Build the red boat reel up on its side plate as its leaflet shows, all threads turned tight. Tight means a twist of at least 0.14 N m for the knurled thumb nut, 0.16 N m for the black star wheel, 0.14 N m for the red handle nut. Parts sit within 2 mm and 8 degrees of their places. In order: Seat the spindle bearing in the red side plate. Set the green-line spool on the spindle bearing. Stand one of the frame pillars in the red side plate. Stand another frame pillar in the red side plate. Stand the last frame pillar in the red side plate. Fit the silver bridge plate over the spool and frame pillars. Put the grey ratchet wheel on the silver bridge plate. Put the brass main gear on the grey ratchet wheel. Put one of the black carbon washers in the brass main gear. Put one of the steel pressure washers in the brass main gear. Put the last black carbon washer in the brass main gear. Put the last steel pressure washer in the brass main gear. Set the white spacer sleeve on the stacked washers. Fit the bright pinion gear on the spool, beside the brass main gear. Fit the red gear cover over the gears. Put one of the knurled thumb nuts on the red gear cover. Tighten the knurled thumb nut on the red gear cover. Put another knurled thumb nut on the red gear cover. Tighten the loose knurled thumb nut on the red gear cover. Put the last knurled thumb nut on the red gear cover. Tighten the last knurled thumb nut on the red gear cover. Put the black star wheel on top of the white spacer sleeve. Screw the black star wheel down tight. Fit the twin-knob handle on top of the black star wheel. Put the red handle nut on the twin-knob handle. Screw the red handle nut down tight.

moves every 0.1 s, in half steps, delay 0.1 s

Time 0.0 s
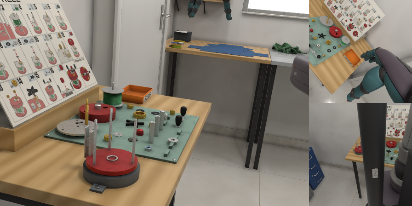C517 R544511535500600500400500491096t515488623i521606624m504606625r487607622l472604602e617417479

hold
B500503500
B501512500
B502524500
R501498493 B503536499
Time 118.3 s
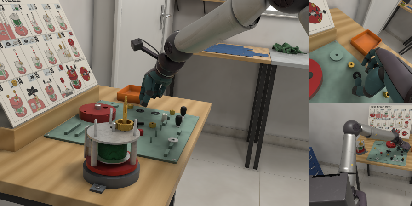C517 R496577503469595497490500600021t517522606i517572608m506544574r490540567l478539560e559489410

hold
hold
hold
R501498499
hold
R503498497
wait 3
R501516499
R501530499
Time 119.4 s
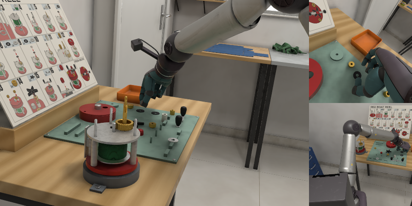C517 R496577502469595497490500600021t517522606i517572608m506544574r490540567l478539560e559489409

R501540499
R501536499
hold
R501512499
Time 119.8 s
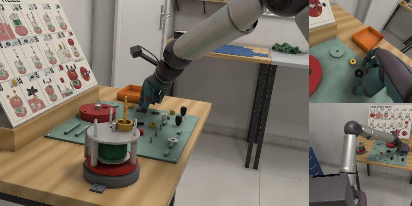C517 R496582502470595497490500600021t517522606i517572608m506544574r490540567l478539560e557491411

hold
Rt500505500i500495500
hold
Ri501495500
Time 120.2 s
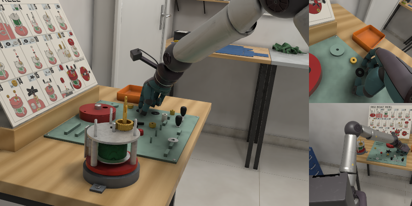C517 R496584502469595497490500600020t517522606i517571608m506544574r490540567l478539560e557491411

Ri501495500
Ri501495500
R503500500t500502500i500495500
Rt500503500i500495500
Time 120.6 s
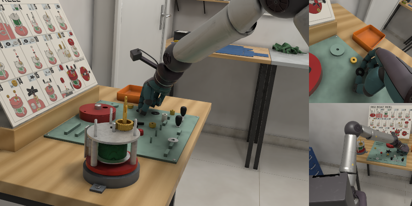C517 R496584502469595497490500600013t517526606i518564608m506544574r490540567l478539560e557491411

Rt500504500i500495500
Rt499501499i500499499r500500499
Rt500503499i501497498m500500498r500500497l501500498
Rt500503498i501496497m500500497l501500497
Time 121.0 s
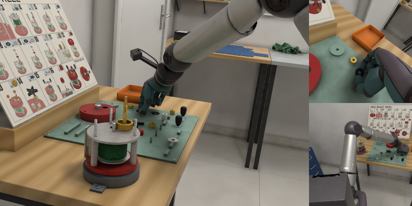C517 R496584502469595497490500600011t518527607i518562608m506544574r490540566l478539560e557491411

Rt500504499i501495498m500500497r500500497
Rm500500497r500500497l501500497
Rm500500497r500500497
hold
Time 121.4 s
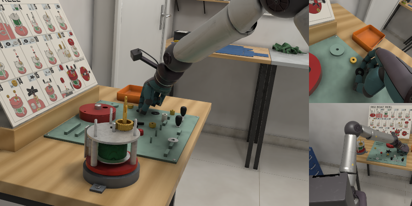C517 R496584502469595497490500600010t518528607i518563608m506544570r490540562l479539556e557491411

Rm500500497r500500497l500500498
hold
Rm500500497r500501498l500501498
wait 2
R500494500m500501499r500501499l500501499
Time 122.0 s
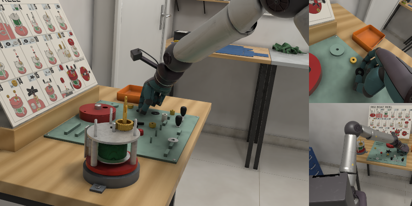C517 R496584502469595497490500600010t518529607i518563608m506544565r490541559l479540553e557491411

R501486499
R500472494
R501458487t499502498i500496498
R500444466t499501498m500500502r499500501l500500501
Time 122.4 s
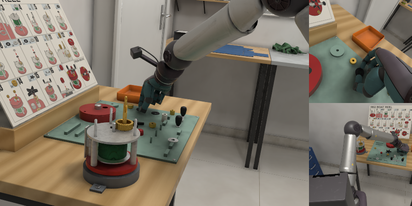C517 R496582502470595497490500600010t518529607i518563608m506545564r490542558l479541552e557491410

R499436442l500499502
R496432411m500499503r500500502
R496430391
R493432377e539474388
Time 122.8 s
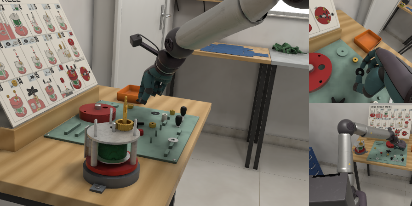C517 R495572493469595497490500600011t518528606i518563608m506544567r490541560l478540554e561486402

R495436370e543478387
R495440367e547484388
R495442367i501495498e551488393
R494444366t500502499m500500499e554492398
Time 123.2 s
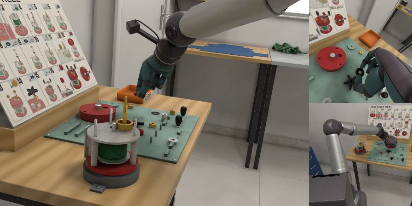C517 R494562473469595497490500600010t518528606i518563608m506544568r490541560l478540554e567482385

R495446364t500503499i501494498r500500499l500500499e556496403
R494448363m500501498r500501498l500501498e557498407
R494450363m500501498e560502413
R494450363t499503498e558506420
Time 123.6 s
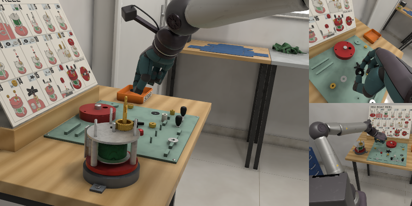C517 R493554452469595497490500600010t518528607i518563609m506544566r490542559l478541553e575481370

R494452363m500500499e557508424
R494454363e555512428
R495460364
R495466376
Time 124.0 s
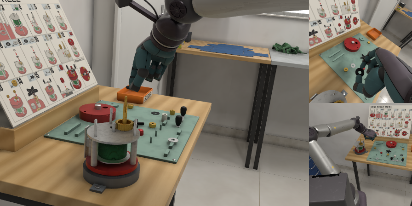C517 R491547431469595497490500600010t518528607i518563609m506544565r490542558l478541553e584482358

R496476391
R498490418
R499502442i501495497
Rt499501499i501496498m500500501
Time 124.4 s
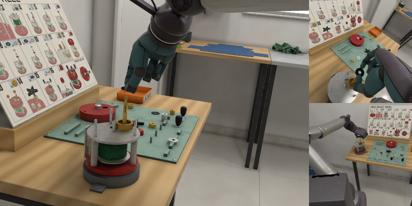C517 R490544414469595497490500600010t518528607i518563609m506544565r490542558l478541553e590485350

Rm500500502r500499501l501499501
R501502496r500499502l501499502
Rt500501498
hold
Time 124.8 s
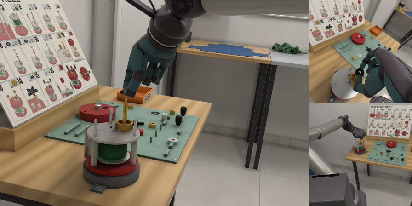C517 R490544411469595497490500600011t517528607i518563609m506544567r490541559l479540554e591486348

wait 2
Rm500499501
hold
R501498504
hold
